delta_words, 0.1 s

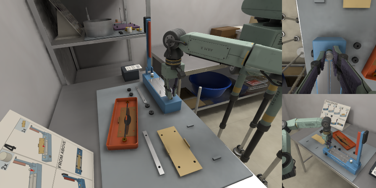R 120 373 560, 0 100 0, -96 0 -28, 17. Base. Camera 1281, -3 55 84, 100 6 0

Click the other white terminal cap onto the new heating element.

R down 4 tipaway 0 close 17
